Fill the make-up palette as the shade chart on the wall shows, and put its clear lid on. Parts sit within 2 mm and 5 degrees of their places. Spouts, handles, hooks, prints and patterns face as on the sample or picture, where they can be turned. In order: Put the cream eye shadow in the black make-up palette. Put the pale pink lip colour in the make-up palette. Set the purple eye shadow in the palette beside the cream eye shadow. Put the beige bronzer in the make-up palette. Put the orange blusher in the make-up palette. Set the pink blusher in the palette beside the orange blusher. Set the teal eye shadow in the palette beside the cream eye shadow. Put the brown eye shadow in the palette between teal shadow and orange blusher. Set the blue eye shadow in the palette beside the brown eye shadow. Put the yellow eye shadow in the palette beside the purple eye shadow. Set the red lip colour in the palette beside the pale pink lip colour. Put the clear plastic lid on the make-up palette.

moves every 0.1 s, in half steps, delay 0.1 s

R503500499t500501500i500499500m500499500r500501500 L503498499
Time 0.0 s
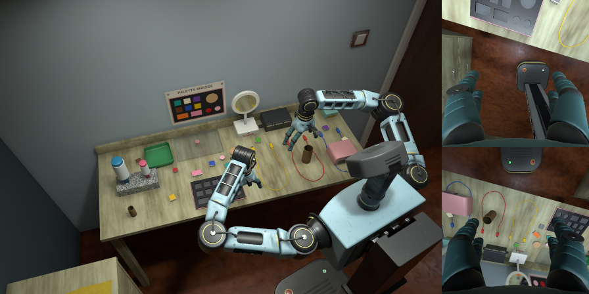C551 R562781478500600500412500453112t519434631i519566631m481566631r481434631e638739477 L500800432500600500588500547112t519566631i519434631m481434631r481566631e473756361

R510500503500504500500t500512500i500488500m500488500r500512500
R521500512500508500500
R545498531502520501500t500511500i500489500m500489500r500511500
R569498552502532501500t500511499i500490499m500490499r500510499
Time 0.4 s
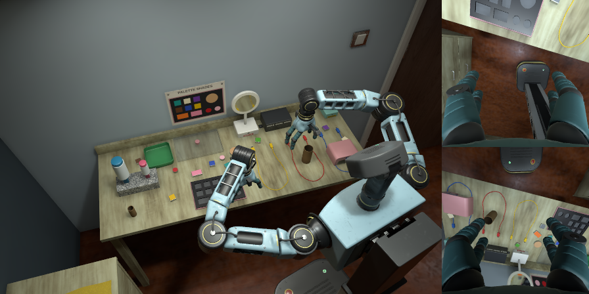C551 R563781479500600500410500455094t519445631i519556632m481556632r481444632e639739477 L500800432500600500588500547112t519566631i519434631m481434631r481566631e473756361

R591498569502542501500t500511500i500489500m500489500r500510500
R606500580502548501500t500511500i500489500m500489500r500511500e588510500
R612500586502552501500t500512500i500489500m500489500r500511500e591510495
R615500588503554499500t500511500i500489500m500489500r500511500e587510490
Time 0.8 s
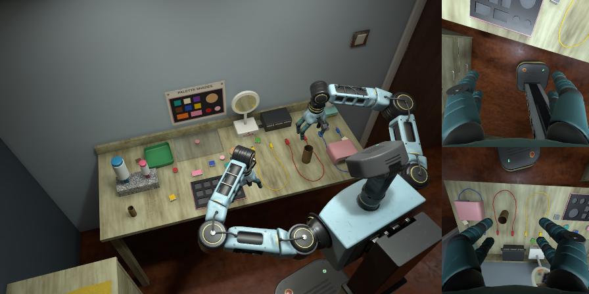C551 R576781490499600501403500475070t519458631i519544631m481544631r481456631e649741478 L501800432500600500588500547112t519566631i519434631m481434631r481566631e472756361

R615498588503556499500t500512500i500489500m500489500r500511500e580516489
R616498586503556499500t500505500i500488500m500488500r500512500e573514487
R616498586503556499500t500505500i500495500m500495500r500505500e564514486
R615500588503556499500t500504500i500495500m500495500r500505500e557514485
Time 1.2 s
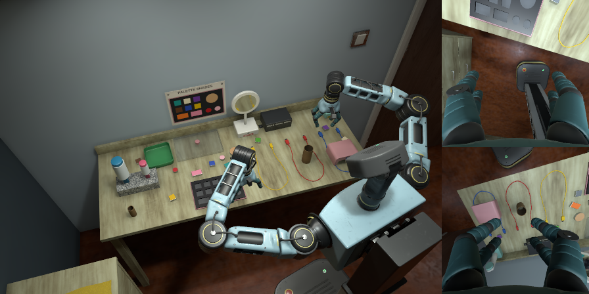C551 R594781504499600502400499504046t519469631i519531632m481531632r481468632e663743476 L501800432500600500588500547112t519566631i519434631m481434631r481566631e473756361

R615502588504554498500t500504499i500495499m500495499r500505499e547512486
R615504588504554498500t500509498i500486497m500486497r500514497
R615510588502554497500t500503499i500495499m500495499r500505499
R615518588502556497500t500498500i500502500m500502500r500499500
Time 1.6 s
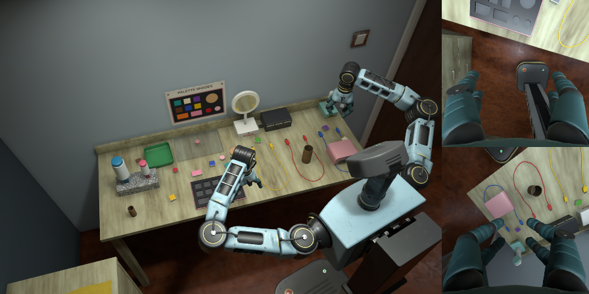C551 R611781517500600503406499533030t519477630i519523630m481523630r481477630e671745474 L501800432500600500588500547112t519566631i519434631m481434631r481566631e473756361

R615532588504556498500t500496501r500495501
R614546587504554498500t500497501i500504501m500504501
R608568581504550498500
R598590573504546498500e511528502
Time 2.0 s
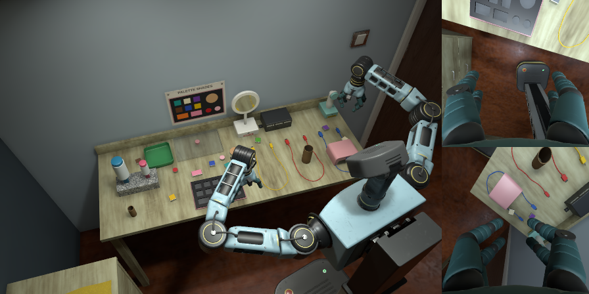C551 R629786531502600503419500559037t519473631i519527631m481527631r481474631e676748472 L501800432500600500588500547112t519566631i519434631m481434631r481566631e473756361

R580614561504538498500e507532504
R561632547503530499500e504536505
R542646531503520499500
R525654517
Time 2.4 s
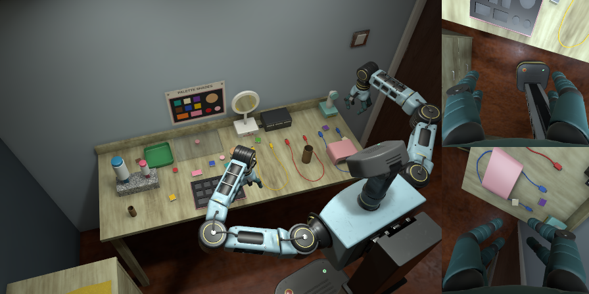C551 R641803541503600503433500574038t519473631i519527631m481527631r481473631e678753473 L501800432500600500588500547112t519566631i519434631m481434631r481566631e472756361

R512658507503506499500
R504660500
R499658497
R498654496e473548514 L499500497
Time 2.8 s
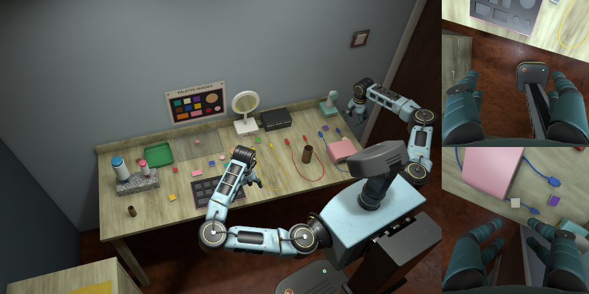C551 R643827543504600503436500577038t519473631i519527631m481527631r481473631e677760474 L501800432500600500588500547112t519566631i519434631m481434631r481566631e472756361

R498634496
R498604496
R498568496
R498536496
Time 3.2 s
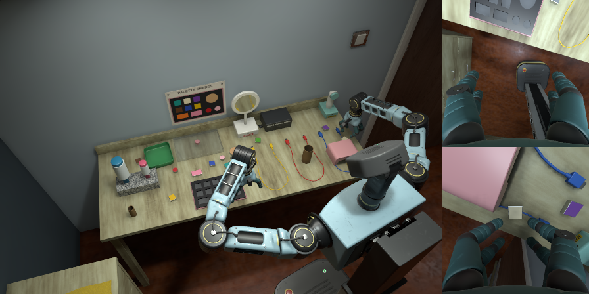C551 R643847543504600503436500577038t519473631i519527631m481527631r481473631e674767475 L501800432500600500588500547112t519566631i519434631m481434631r481566631e473756361

hold
hold
hold
hold
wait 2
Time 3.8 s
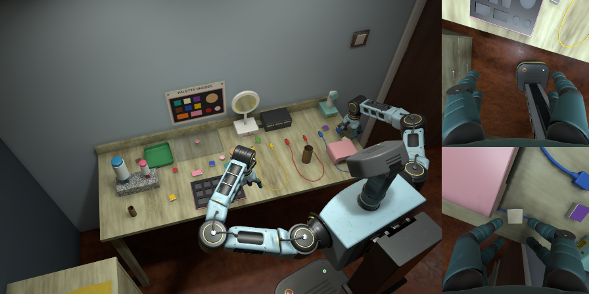C551 R643851542504600504435500576038t519473631i519527631m481527631r481473631e673769476 L501800432500600500588500547112t519566631i519434631m481434631r481566631e473756361

R500496496
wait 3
R499500497
R501512498
R502526501498498499500
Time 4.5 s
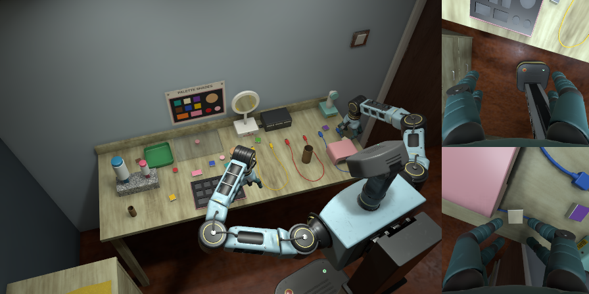C551 R643850542504600504435500576038t519473631i519527631m481527631r481473631e673769475 L501800432500600500588500547112t519566631i519434631m481434631r481566631e473756361

R502536501
R503538499
R501528498
hold
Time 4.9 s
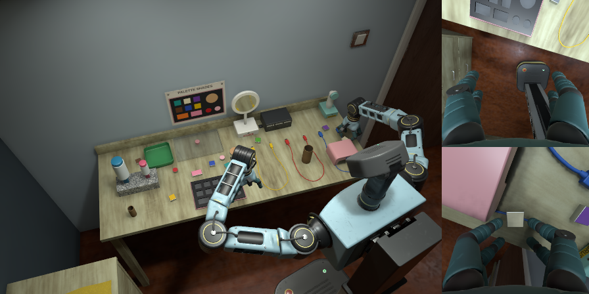C551 R643855543504600503435501576038t519473631i519527631m481527631r481473631e671771476 L501800432500600500588500547112t519566631i519434631m481434631r481566631e473756361

hold
hold
hold
Rt500505500i500495500m500495500r500505500
hold
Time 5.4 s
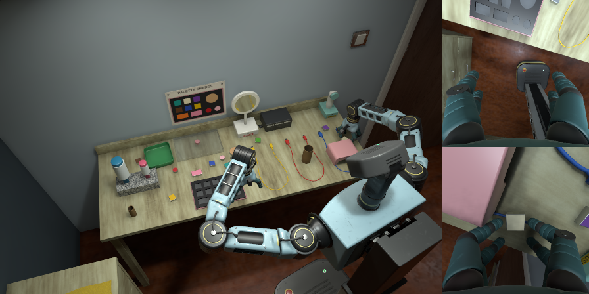C551 R643857543504600503435500576038t519473631i519527631m481527631r481473631e670772476 L501800432500600500588500547112t519566631i519434631m481434631r481566631e473756361

Rt500505500i500495500m500495500
Rt500503499i500495499m500495499r500505499
R501498498t500508498i500488497m500488497r500512497
Rt500511497i500483495m500484495r500516495
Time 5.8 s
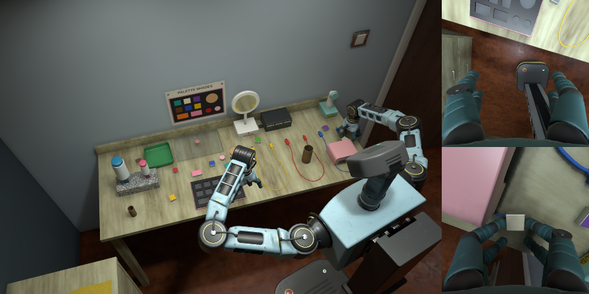C551 R643857543504600503435501576028t519478631i519522631m481522631r481478631e670772476 L501800432500600500588500547112t519566631i519434631m481434631r481566631e473756361

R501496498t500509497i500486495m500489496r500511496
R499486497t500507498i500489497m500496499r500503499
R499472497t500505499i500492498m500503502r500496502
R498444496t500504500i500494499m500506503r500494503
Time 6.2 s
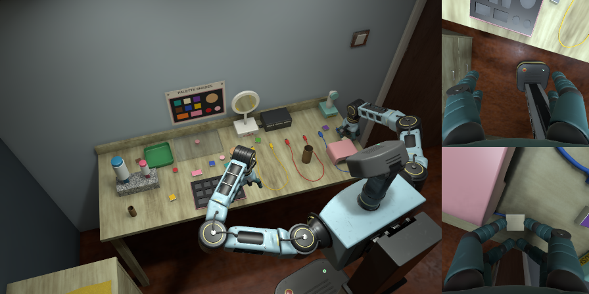C551 R643857543504600503435501576025t519480630i519521631m481509627r481491627e670772476 L501800432500600500588500547112t519566631i519434631m481434631r481566631e473756361

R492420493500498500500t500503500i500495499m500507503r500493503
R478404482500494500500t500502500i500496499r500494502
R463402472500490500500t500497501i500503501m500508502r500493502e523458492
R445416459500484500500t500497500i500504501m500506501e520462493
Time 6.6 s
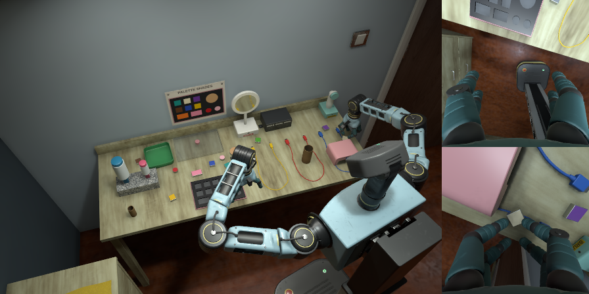C551 R642847542504600503434500575019t519482631i519517630m481515630r481484630e674768475 L501800432500600500588500547112t519566631i519434631m481434631r481566631e473756361

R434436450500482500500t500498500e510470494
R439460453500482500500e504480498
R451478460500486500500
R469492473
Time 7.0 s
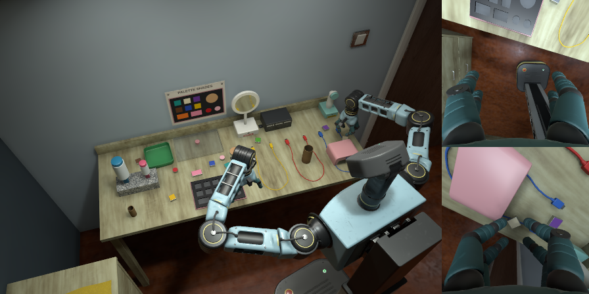C551 R634836536504600504428500569025t519479631i519521631m481521631r481480631e677763474 L501800432500600500588500547112t519566631i519434631m481434631r481566631e472756361

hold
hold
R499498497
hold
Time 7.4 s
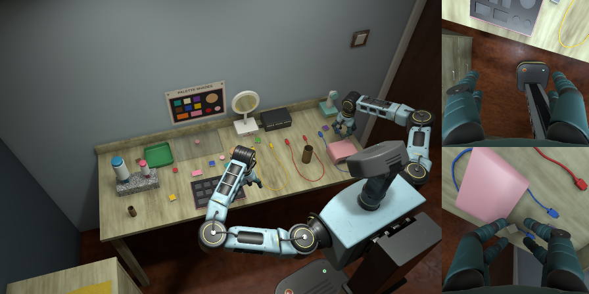C551 R630835533504600504425500567025t519479631i519521631m481521631r481480631e677762474 L501800432500600500588500547112t519566631i519434631m481434631r481566631e472756361

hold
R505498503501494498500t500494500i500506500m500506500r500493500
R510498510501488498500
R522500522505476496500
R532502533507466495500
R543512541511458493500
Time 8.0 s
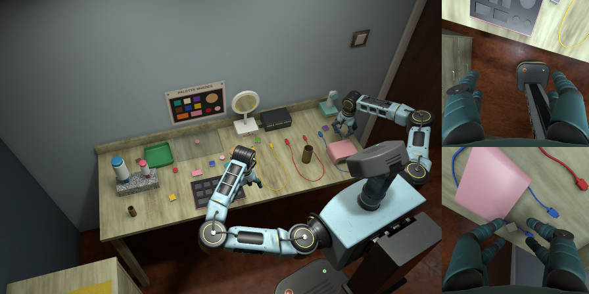C551 R631835534504600505422500563036t519474631i519526631m481526631r481474631e676762474 L501800432500600500588500547112t519566631i519434631m481434631r481566631e473756361

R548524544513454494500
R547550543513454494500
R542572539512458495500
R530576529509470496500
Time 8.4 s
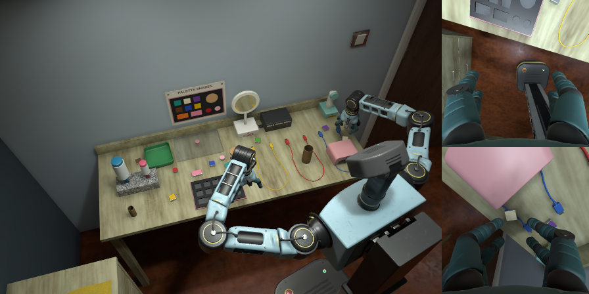C551 R638838541505599511410500543037t519473631i519527631m481527631r481473631e677764474 L501800432500600500588500547112t519566631i519434631m481434631r481566631e473756361

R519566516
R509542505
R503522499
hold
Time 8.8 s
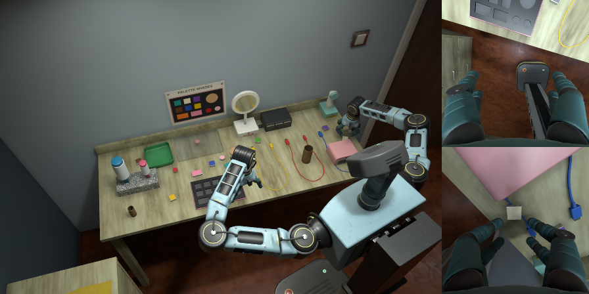C551 R641849545505599516405500531037t519473631i519527631m481527631r481473631e675768474 L501800432500600500588500547112t519566631i519434631m481434631r481566631e473756361

hold
hold
hold
R501512498
R503526499
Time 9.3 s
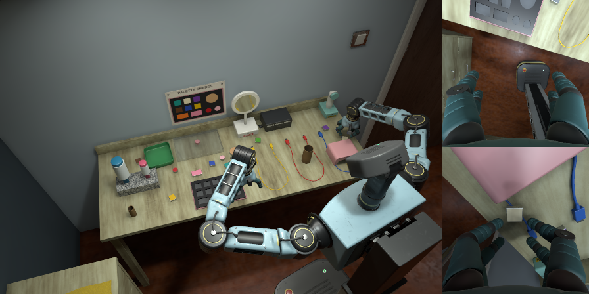C551 R641850545505599516405500531037t519473631i519527631m481527631r481473631e675768474 L501800432500600500588500547112t519566631i519434631m481434631r481566631e473756361

R503536499503500499500
R503538499
R501528498
hold
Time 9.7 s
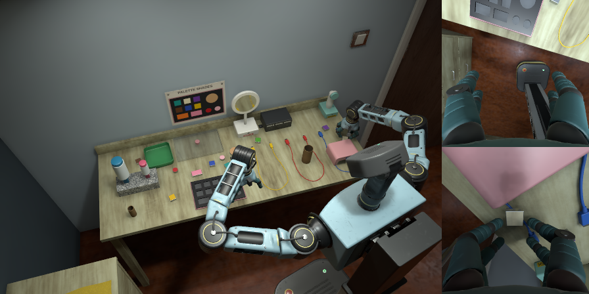C551 R642855545506598517405500531037t519473631i519527631m481527631r481473631e674770475 L501800432500600500588500547112t519566631i519434631m481434631r481566631e473756361

hold
hold
hold
Rt500505500i500495500m500495500r500505500
hold
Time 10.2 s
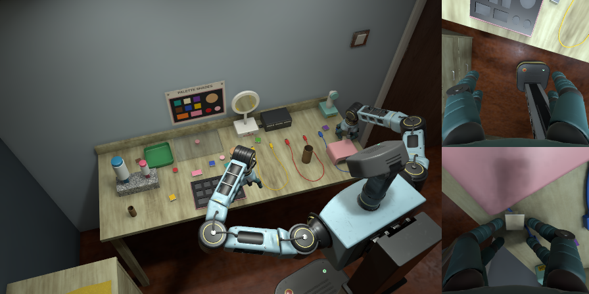C551 R642857545506598517405500531037t519473631i519527631m481527631r481473631e674771475 L501800432500600500588500547112t519566631i519434631m481434631r481566631e473756361

Rt500505500i500495500m500495500r500505500
Rt500505499i500491498m500491498r500509498
Rt500510497i500484495m500484495r500516495
Rt500508498i500487496m500488496r500512496
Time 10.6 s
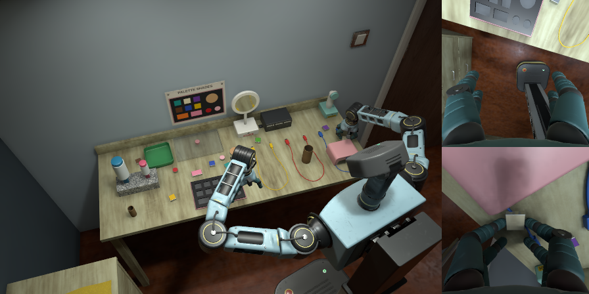C551 R642857545506598517405500531027t519478631i519522631m481521631r481479631e674771475 L501800432500600500588500547112t519566631i519434631m481434631r481566631e473756361

Rt500507498i500490497m500494498r500506498
Rt500505499i500493498m500502501r500498501
Rt500504499i500494498m500505502r500495502
Rt500503500i500496499m500506502r500494502
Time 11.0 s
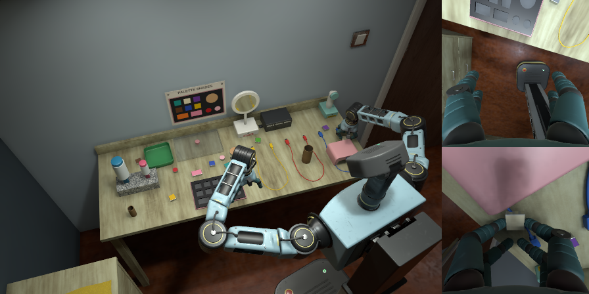C551 R642857545506598517405500531025t519479631i519521631m481511628r481488628e674771475 L501800432500600500588500547112t519566631i519434631m481434631r481566631e473756361

Rt500502500m500505502r500495502
R501496498i500497499m500505501r500495501
R501486498t500502500i500498500e499492502
R499472497e501484503
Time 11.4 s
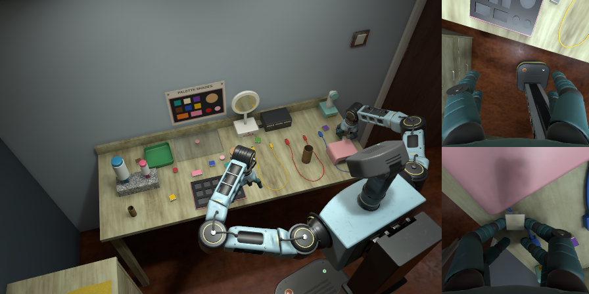C551 R642857545506598517405500531027t519478631i519522631m481517630r481482630e674771475 L501800432500600500588500547112t519566631i519434631m481434631r481566631e473756361

R497444494
R492420491t500501499
R482404480m500501500r500499500
R466402471
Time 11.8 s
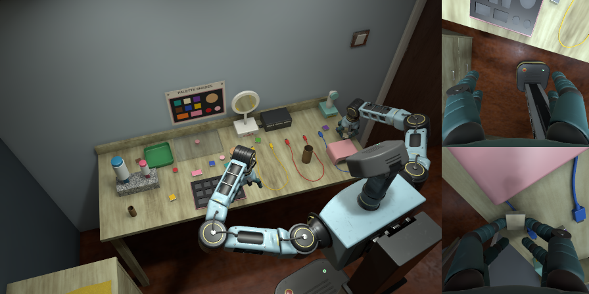C551 R641849545506598517405500531027t519479631i519522632m481519630r481481630e675768474 L501800432500600500588500547112t519566631i519434631m481434631r481566631e473756361

R449418456m500501501r500499501
R436438447t500503500i500495499m500498500r500502500
R440460449t500504499i500493498m500496499r500504499
R452478458i500494498
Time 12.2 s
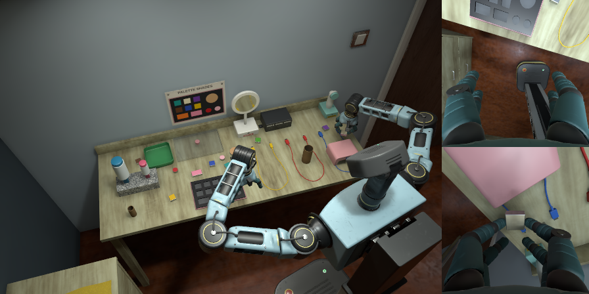C551 R633837539506598518405500531027t519479631i519522631m481519631r481481631e679763473 L501800432500600500588500547112t519566631i519434631m481434631r481566631e472756361

R469490473497498501500t500503499i500495499m500499500r500501500
Ri500497499m500501500r500499500
Rt500502500m500502501r500498501
Rt500501500i500497499
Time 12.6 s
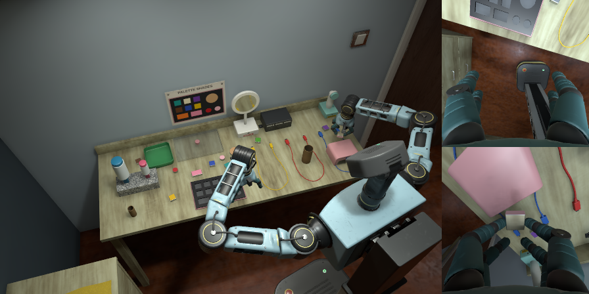C551 R629835535506598517405500531027t519479631i519522631m481517630r481483630e679763473 L501800432500600500588500547112t519566631i519434631m481434631r481566631e472756361

Rm500502501r500498501
Ri500498499
B501501501
Rm500501500r500499500 B505505507
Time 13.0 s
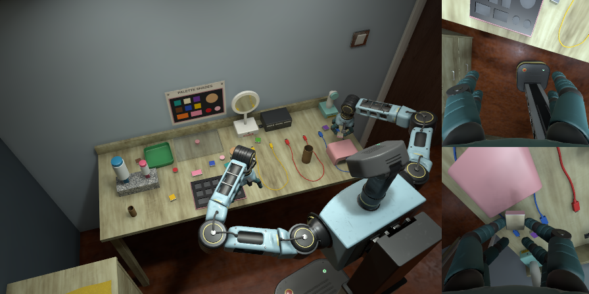C551 R628835535505598516405500531027t519478631i519522631m481519631r481481631e679763473 L501800432500600500588500547112t519566631i519434631m481434631r481566631e473756361

Ri500498500 B512512519
B521521534
B529531547
B536539558
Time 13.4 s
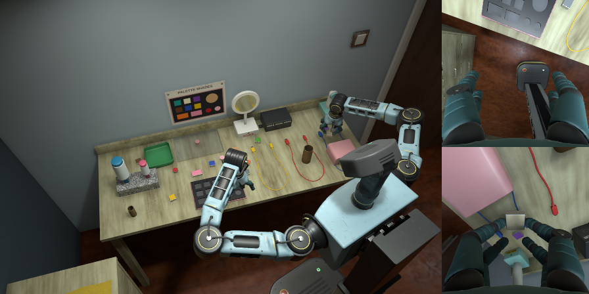C551 R610835539504599517403499524028t519478631i519522631m481519631r481480631e667763479 L490800427500600500585500553112t519566631i519434631m481434631r481566631e467756357

B541544566
B544548571
B545550573
B544549573
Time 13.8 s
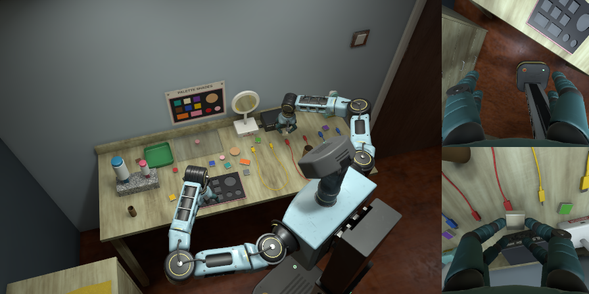C551 R552835543501599517400500505028t519478631i519522631m481519631r481480631e623763494 L455800410500600500573500568112t519566631i519434631m481434631r481566631e448756338

B542546570
B538542563
B533536554
B526528542
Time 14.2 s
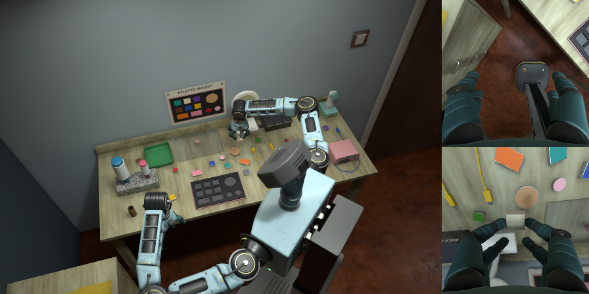C551 R494835535498599517401500486028t519478631i519522631m481519631r481480631e572763502 L425801386501600500559500581112t519566631i519434631m481434631r481566631e432756313

B518518529
B509509514
hold
hold
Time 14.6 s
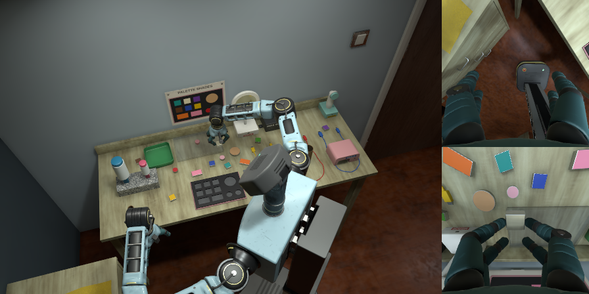C551 R473835529497598517402501478028t519478631i519522631m481520631r481480631e549763501 L415801376501600500553499585112t519566631i519434631m481434631r481566631e427756301

hold
hold
hold
hold
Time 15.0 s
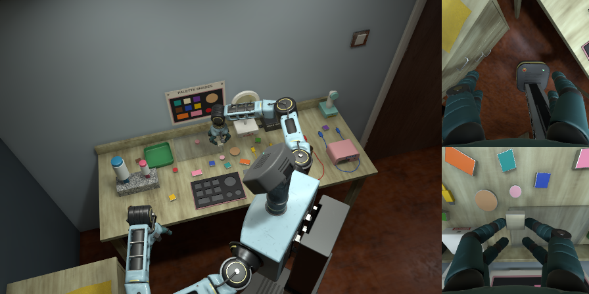C551 R475835530496599517402500479027t519478631i519522631m481519631r481480631e549763501 L416800377500600500553500585112t519566631i519434631m481434631r481566631e427756301

hold
hold
R498500487
R489502471
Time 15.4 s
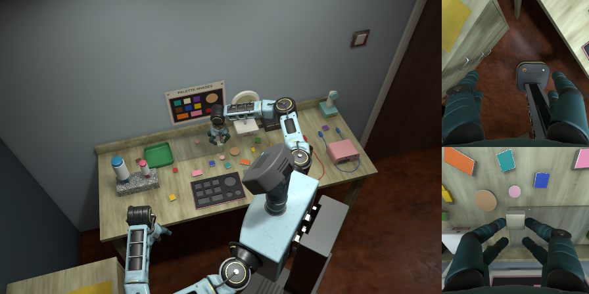C551 R474835530496598517402500479027t519478631i519522631m481519631r481480631e549763501 L416800376500600500553500585112t519566631i519434631m481434631r481566631e427756301

R478508439
R467512409
R459520384
R452528368
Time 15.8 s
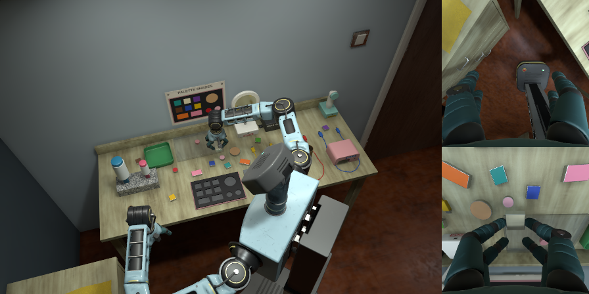C551 R471836521496598517402500479027t519478631i519522631m481519631r481480631e547763501 L416800376500600500553500585112t519566631i519434631m481434631r481566631e427756301

R450536360e435508492
R449544357e424508488
R451546361
R455546370
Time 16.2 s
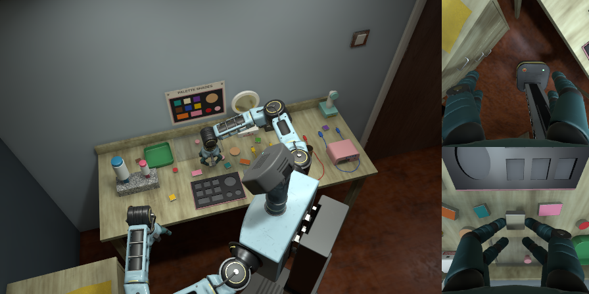C551 R463842500496598517402500479027t519478631i519522631m481519631r481480631e539764500 L416800376500600500553500585112t519566631i519434631m481434631r481566631e427756301

R464542396
R474538425
R487528455
R494520478
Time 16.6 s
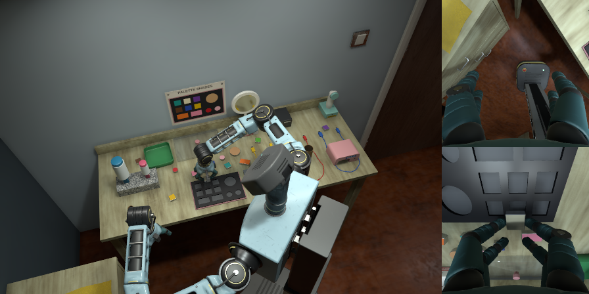C551 R457849484497598517402500479027t519478631i519522631m481519631r481480631e528767498 L415800376500600500553500585112t519566631i519434631m481434631r481566631e427756301

hold
hold
hold
hold
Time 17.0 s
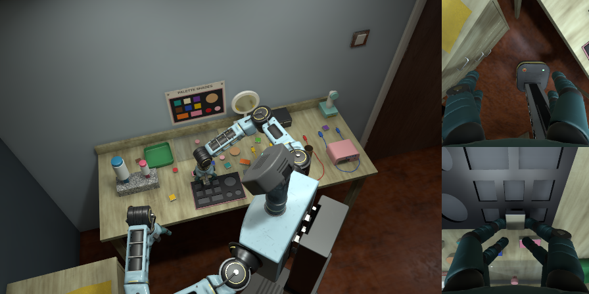C551 R456851483496598517402500479027t519478631i519522631m481519631r481480631e526768497 L416800376500600500553500585112t519566631i519434631m481434631r481566631e427756301

hold
hold
hold
R503500502
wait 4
R502502501
R503506502500498500500
R503508502
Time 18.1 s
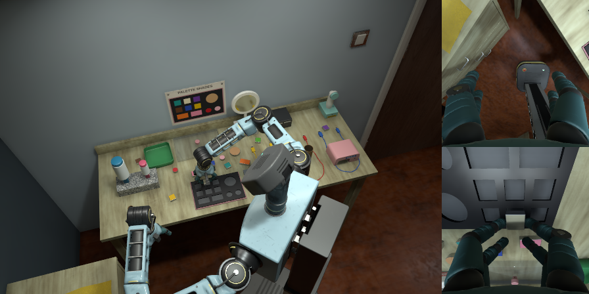C551 R457851483496598517402500479027t519478631i519522631m481519631r481480631e526769497 L416800376500600500553500585112t519566631i519434631m481434631r481566631e427756301

R502510501
R502512501
R503512499
R503512499
